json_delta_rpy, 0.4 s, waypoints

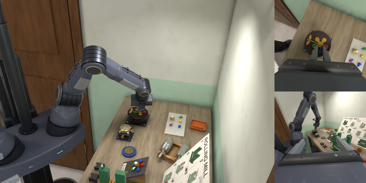R 381 -185 277, -7 100 -7, 100 7 -1, 110. L 230 524 98, -38 29 -88, 62 79 0, 15. Camera 1036 -245 876, -63 58 -52, 67 74 2

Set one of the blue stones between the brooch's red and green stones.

{"right": {"position": {"x": 0.2, "y": 0.1, "z": -0.1}}, "left": {"position": {"x": -0.2, "y": 0.4, "z": -18.1}, "rotation": {"roll": 0.2, "pitch": -0.1, "yaw": -0.1}, "grip": 0.11}}
